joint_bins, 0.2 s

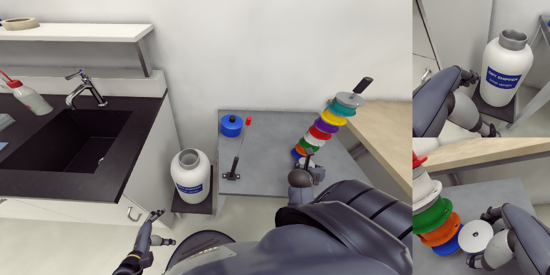R joints -24 -2 41 124 -29 -64 113, 259 -585 477, 59 -44 -67, -59 -80 1, 60, tips 15 9 125, 23 84 125, 6 84 125, -10 43 56, -22 42 51. L joints -44 26 -21 134 -2 -33 59, 262 80 432, 11 -63 -77, -98 -18 0, 96, tips 15 12 123, 21 -106 124, 4 -106 125, -13 -107 122, -28 -104 102. Torso joints 649. Base. Head -21 49. Camera 123 -28 1057, 61 -24 -75, -36 -93 0

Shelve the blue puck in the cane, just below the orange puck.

127 143 121 122 130 120 139 120 128 128 128 128 128 128 128 128 128 128 128 128 128 128 128 128 128 128 128 128 128 128 255 128 128 128 128 128 128 128 128 128 128 128 128 128 128 128 128 128 128 128 128 128
